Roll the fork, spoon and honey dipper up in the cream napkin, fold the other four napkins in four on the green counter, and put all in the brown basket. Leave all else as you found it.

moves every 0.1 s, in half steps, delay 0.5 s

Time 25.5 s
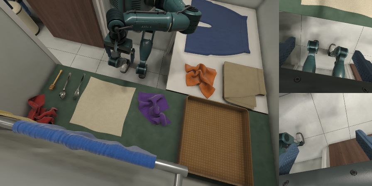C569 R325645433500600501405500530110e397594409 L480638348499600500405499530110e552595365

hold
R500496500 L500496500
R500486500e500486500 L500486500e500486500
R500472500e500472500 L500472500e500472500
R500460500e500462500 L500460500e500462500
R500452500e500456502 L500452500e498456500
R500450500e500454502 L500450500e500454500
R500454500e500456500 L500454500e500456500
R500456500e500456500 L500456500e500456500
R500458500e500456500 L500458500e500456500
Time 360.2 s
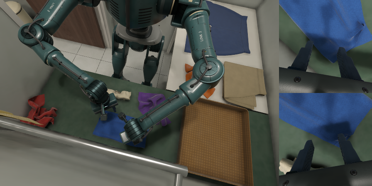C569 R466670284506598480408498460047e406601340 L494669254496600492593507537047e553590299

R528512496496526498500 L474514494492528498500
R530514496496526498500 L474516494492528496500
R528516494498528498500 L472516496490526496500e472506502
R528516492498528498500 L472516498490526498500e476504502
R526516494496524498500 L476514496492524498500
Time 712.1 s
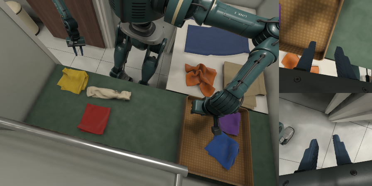C569 R396701399491595471406483472029e376593459 L566647279507600505402506521037e613583330

L412512499498500502500e446544455
L412516499500500502500
L412518497500500504500
L412518497
L410520497500500502500
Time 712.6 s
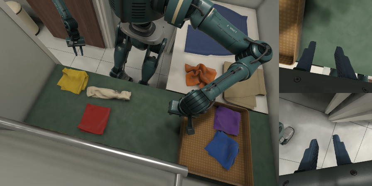C569 R396701399491595471406482472029e376593459 L541650278500600501402499521037e603597319

L414524499502500502500
L412526497500500504500
L412528497500502504500
L414528497
L412528497500500504500
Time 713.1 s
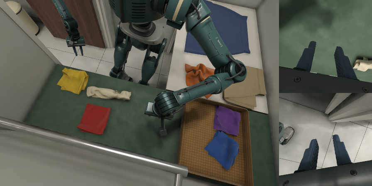C569 R396701399491595471406483472029e376593459 L517654277498600501402497521037e584609308

L414530497
L416532497
L412532497500500504500e422508497
L412532497
L420532497
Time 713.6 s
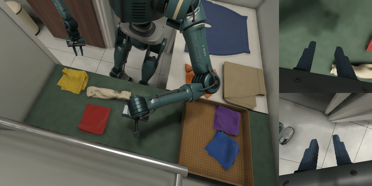C569 R396701399491595471406482472029e376593459 L493661276495600502402495521037e563617303

L428530497500500502500
L442524497500500504500
L458516496
L476510498
L490504500
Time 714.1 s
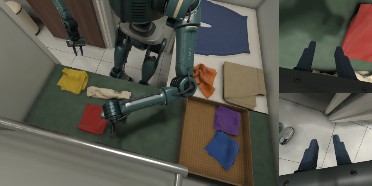C569 R396701399491595471406482472029e376593459 L469670275493600503403493521037e541620302

hold
L500500500
hold
L500506498
L500518496
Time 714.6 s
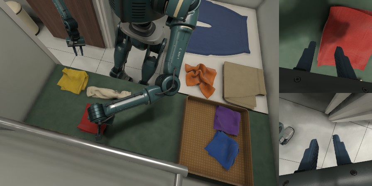C569 R396701399491595471406483472029e376593459 L458675275492600503403491521037e531620304

L500526496
L500528496
L500522496
hold
hold
hold
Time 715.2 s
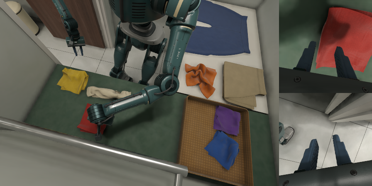C569 R396701399491595471406483472029e376593459 L458678274492600503403491521037e530621305

L500502500
L500504500
L500506500
L500508500
L500508500
L500506500
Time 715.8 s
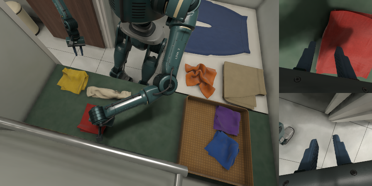C569 R396701399491595471406483472029e376593459 L457681274491600503403491521037e530622305

L500506500
L500506500
L500506500
L498506500
L498508500
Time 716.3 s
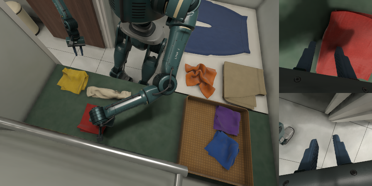C569 R396701399491595471406483472029e376593459 L457683274491600503403491521037e529623306

L500508500
L500506500
L500506500
L500506500
L500506500
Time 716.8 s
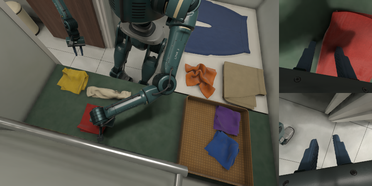C569 R396701399491595471406483472029e376593459 L457685274491600503403491521037e529623306

L500500500
hold
hold
hold
hold
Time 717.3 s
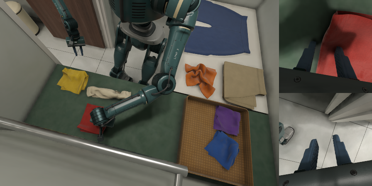C569 R396701399491595471406482472029e376593459 L457686273491600503403491521037e528623307

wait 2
L500502500
L500504500
L500506500
L500506500500500500497
L498506500
L494504502500500500495
hold
L492504502500500502495
L492504502
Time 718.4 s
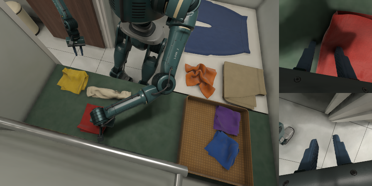C569 R396701399491595471406482472029e376593459 L458686273492600502403492521034e528623307

L494502502502500502494
L494502502
L496504502500500500496
hold
L496504500500502500494
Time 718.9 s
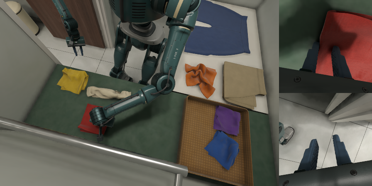C569 R396701399491595471406482472029e376593459 L457687273492600502402492521025e528623307

L496504500
L496504502500500500494
L494504502500500500494
L494508504
hold
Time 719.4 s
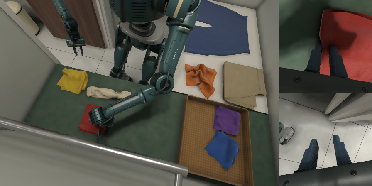C569 R396701399491595471406482472029e376593459 L456686274492600502403491521012e527623307

L500506502
hold
hold
hold
L506498500500498498500
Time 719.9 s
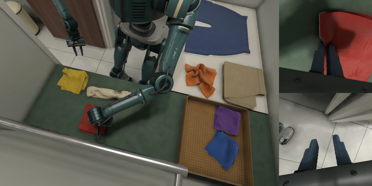C569 R396701399491595471406482472029e376593459 L454686274491600502403491521006e526623307

L512488500500498496500
L520488496500500494490
L526490492500500494500
L532492488498500496500
L536494488496502496500
L540496488
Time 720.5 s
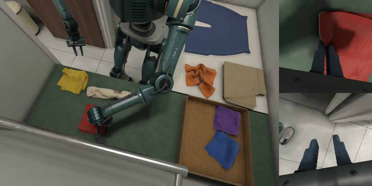C569 R396701399491595471405483472029e376593459 L455684274492600502403491521005e527623307

L540496488498500498500
L546496486498500496500
L550498484498500496500
L548498484498500498500
L544500486498502498500
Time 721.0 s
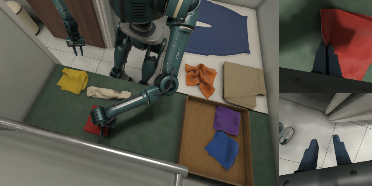C569 R396701399491595471406483472029e376593459 L463682272496600500403496522003e533622305

L534500490498502498500
L524500492498500498500
L514500496
hold
hold
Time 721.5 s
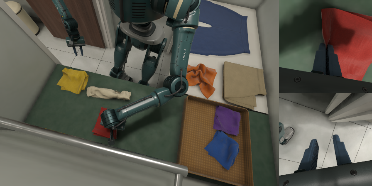C569 R396701399491595471406483472029e376593459 L475681268498600498402499522003e544622303

hold
L514500494
L532500488
L550500482e542490496
L560500477500502500500
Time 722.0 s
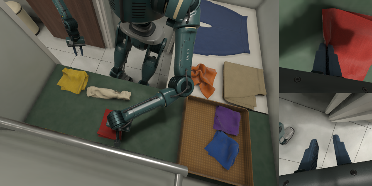C569 R396701399491595471406483472029e376593459 L480681266499600497403500523003e547622303

L566498475
L566498475498502502500
L566498475
L564498475
L562498477
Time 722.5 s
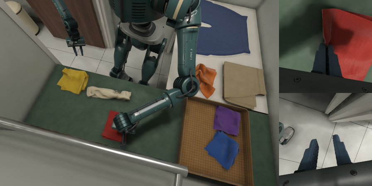C569 R396701399491595471406483472029e376593459 L490681262499600497403500523003e554621303

L562498477498500500500
L560496477
L560496477
L560494477
L560492479
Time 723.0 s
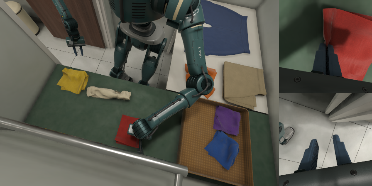C569 R396701399491595471406483472029e376593459 L507681256498600496403499524003e568619305

L560488479498500500500
L556486479
L552486482
L548486482e524478506
L544480484498500500500
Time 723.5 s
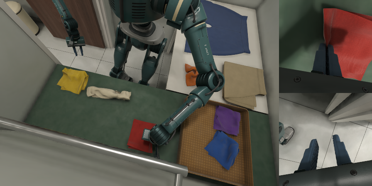C569 R396701399491595471406483472029e376593459 L524679250498600495403500524003e577615307

L542474484
L538468488
L536464488498500498500
L534466488
L534472488
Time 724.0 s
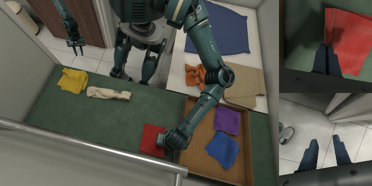C569 R396701399491595471406483472029e376593459 L538675245498600493403500524003e584610308

L538482486498500498500
L542492486
L544498484498500498500
L546498484496500498500
L548498484
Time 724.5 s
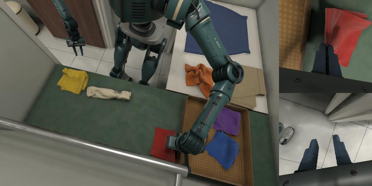C569 R396701399491595471406483472029e376593459 L548666242499600492403501524003e589606310

L548500486498500496500
L544504486498500496500
L542508486496500496500
L542514486
L542522488498500498500
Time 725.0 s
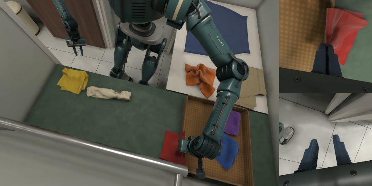C569 R396701399491595471406483472029e376593459 L560665238500599489403503525003e592604311

L540528488498500498500
L540528488496500496500
L538526488496500496500
L540524488
L538522490498500498500
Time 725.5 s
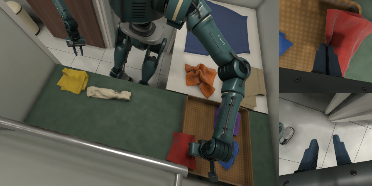C569 R396701399491595471406483472029e376593459 L572668234503599487403506525003e593604312

L538520490498500496500
L536520490496500496500
L532520490
L526518490
L522516492
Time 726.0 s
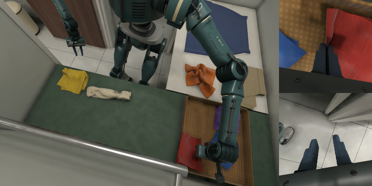C569 R396701399491595471406483472029e376593459 L583675231505599485403509524003e592606312

L516510494
L510508496
hold
hold
hold
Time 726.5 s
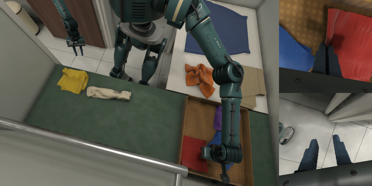C569 R396701399491595471406483472029e376593459 L591681228507598484404511524003e589608311

hold
L502502500498500500510
L504504500498500500515
L508502498498500500500
L512502498496502498519
L514502496
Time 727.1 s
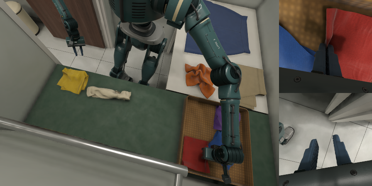C569 R396701399491595471406483472029e376593459 L592681228507598483404511524003e588609310

L514500498500500500508
L512500496
L512500496
L510500496
L506500498
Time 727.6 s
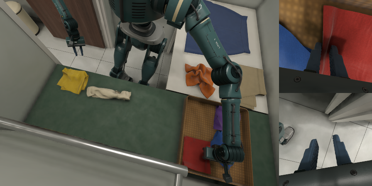C569 R396701399491595471406483472029e376593459 L595682228508598481404512525022e589609311

hold
L500500500
hold
hold
L504486500500500500503
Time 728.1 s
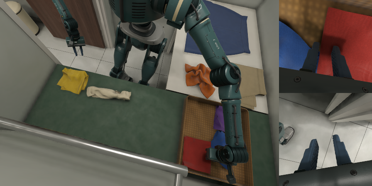C569 R396701399491595471406483472029e376593459 L597682227507598481404512525025e587609310

L506470502500500500506
L506454506
L502446510504500500504
L500442516508500500500
L496444518512500500503e514470502
L492446522512500498500
L486446526514502498504
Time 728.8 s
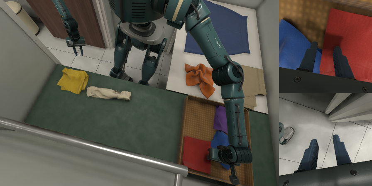C569 R396701399491595471406483472029e376593459 L598676227507598481404512525031e591607311

L480448532514502498500
L474450534514500498504
L470452538514500498500
L466454542514502498503
L466460542512502498500
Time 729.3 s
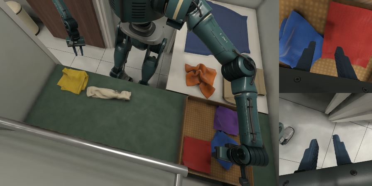C569 R396701399491595471406483472029e376593459 L597661233509599491404511526042e595599313

L468468536510500498500
L474476528508500498500
L482484520506500500500
L490492512
L496498504502500500500
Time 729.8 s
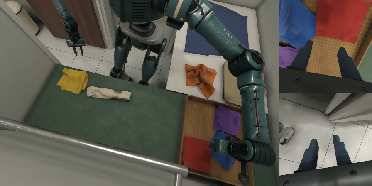C569 R396701399491595471406483472029e376593459 L588648243511599502405510529049e599595315

hold
hold
hold
L490502508500506502503
L476504518500514502507
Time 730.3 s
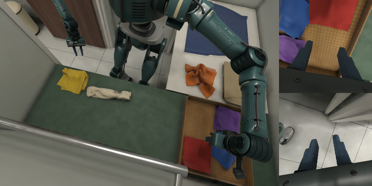C569 R396701399491595471406483472029e376593459 L584644248512599507405509529049e600594316

L462504532500520502500
L452504540500526502504
L448504542498530502500
L444506545500530502504
L442506545500528504500
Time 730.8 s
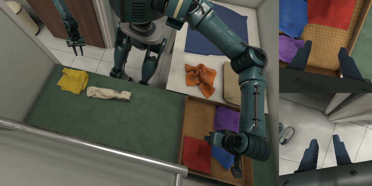C569 R396701399491595471406483472029e376593459 L582645250511599506406509534056e601594317

L442506545500528504504
L442504545500530502500
L440504545500530502504
L440506543500528504500
L438506545500528504503
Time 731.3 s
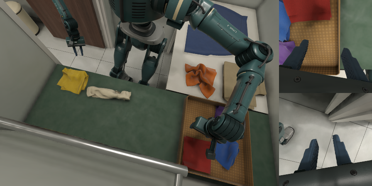C569 R396701399491595471406483472029e376593459 L567646261511599502418508557064e605592321

L436506545500530502500
L436506545500530502503e484510484
L436506545502528502500
L434506545502528502500
L434508545502530500500
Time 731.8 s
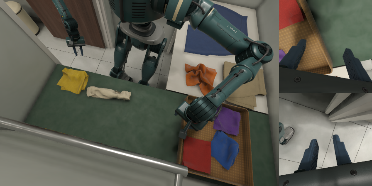C569 R396701399491595471406483472029e376593459 L551647273509600499437507577075e605593321

L432508547504530500505
L430506545504528500500
L428506545502528500500
L428506545502528500500
L428508545502530500504
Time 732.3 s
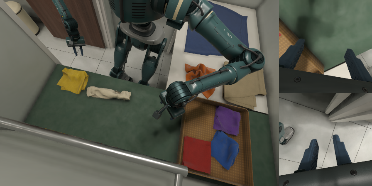C569 R396701399491595471406482472029e376593459 L533649285508600497461506592078e599598315

L426508547504530502500e434524473
L428508545504528502500e434506471
L434506541502526500500e436502473
L442504535502522500503e440502479
L454504526502516500500e452500484
